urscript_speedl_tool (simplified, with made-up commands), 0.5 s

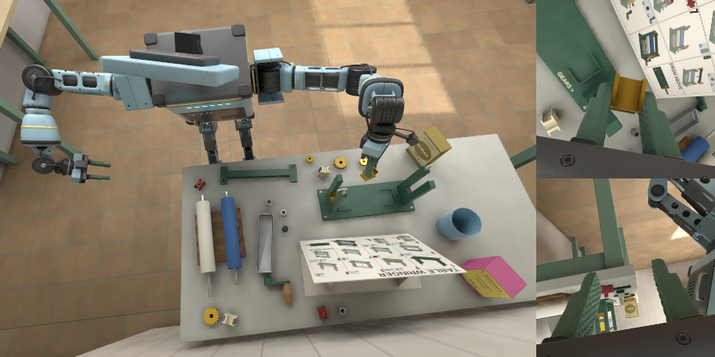R -713 1026 453, 76 64 13, -18 1 98, 49. L 307 763 335, 5 90 -43, -59 -32 -74, 26. Base. Camera 1962, -2 93 38, 100 2 0

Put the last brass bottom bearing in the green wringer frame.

right: speedl(in_tool([0.000, 0.000, 0.000, 0.00, 0.00, 0.00]), a=5)
right: rq_move(142)
left: speedl(in_tool([0.102, -0.093, 0.019, -0.24, 0.09, -1.26]), a=5)
left: rq_move(255)
set_base([0.000, 0.000, 0.000])
